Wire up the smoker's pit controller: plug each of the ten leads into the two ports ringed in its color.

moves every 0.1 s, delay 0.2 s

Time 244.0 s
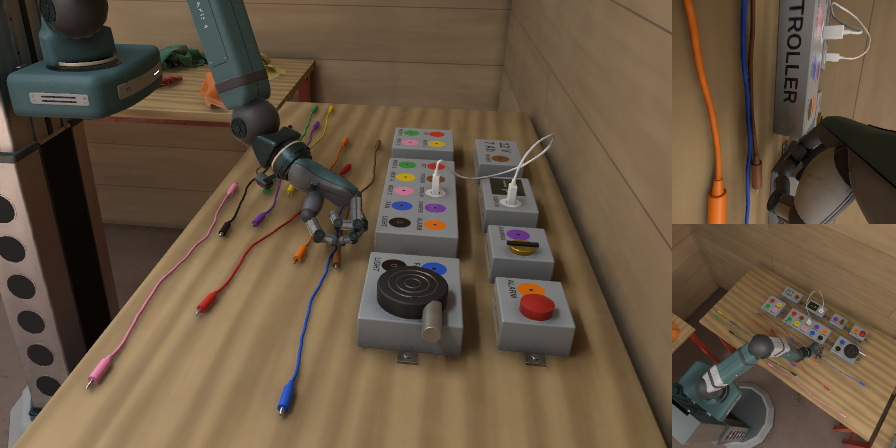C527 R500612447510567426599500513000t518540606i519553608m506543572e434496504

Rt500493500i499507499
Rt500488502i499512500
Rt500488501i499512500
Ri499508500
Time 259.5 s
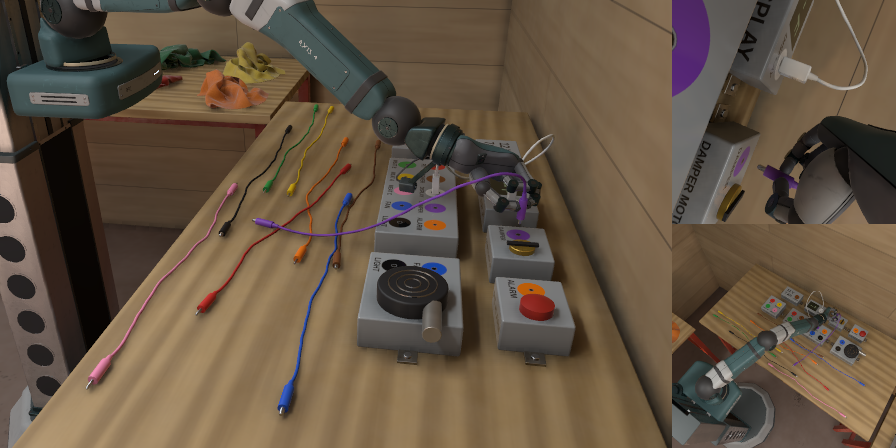C527 R568598449539540417591496541000t518537606i519558608m506545563e453528511

R500504500t501509495
R500504500500500500500
R500504500
R500504500
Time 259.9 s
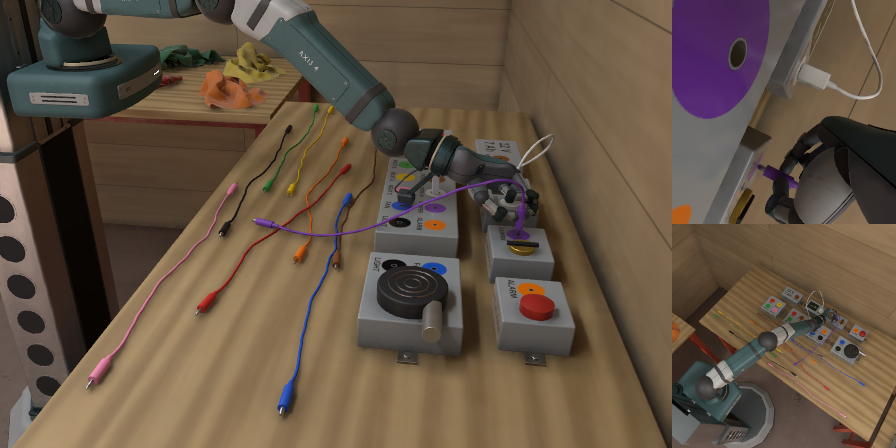C527 R568601449540538417590498543000t518537606i519558608m506545563e454531511

R500503500502500501500
R500502500504501502500
R500501500505501502500
R500501500504501502500
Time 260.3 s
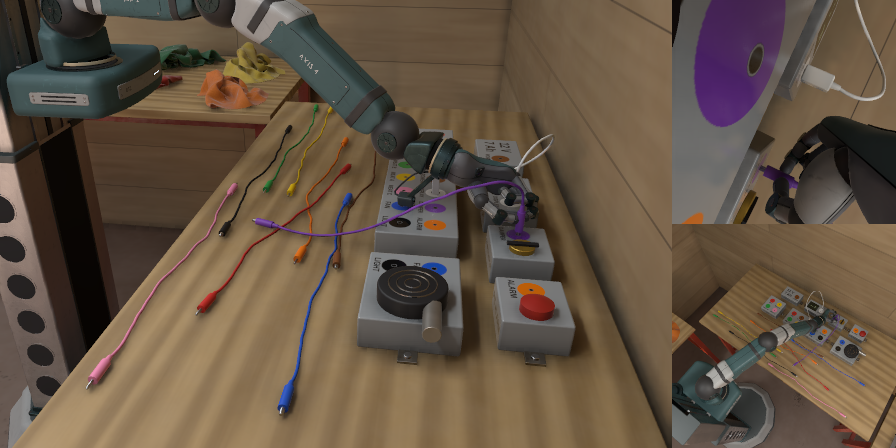C527 R568602449540538417591498542000t518537606i519558608m506545563e454532511

hold
hold
hold
R500502500
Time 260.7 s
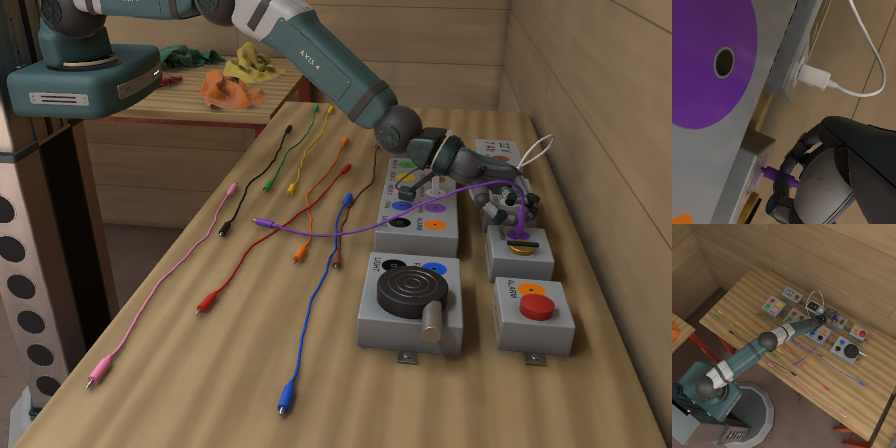C527 R568603449538544418591498541000t518537606i519558608m506545563e454532511

R500504500t502512493i501489493
R500505499t503514492i502487493
R500506499
R499506500
R498506500
